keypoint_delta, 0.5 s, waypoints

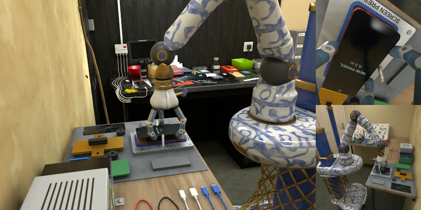R 13 370 722, 1 100 -4, 17 -4 -99, 83, tips 0 -58 147, 38 24 147, -39 24 147. Base. Camera 418, -1 36 93, 100 3 0

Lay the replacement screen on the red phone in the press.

R500510502502500485498500515t500506500i499497499m502497499 B501500500
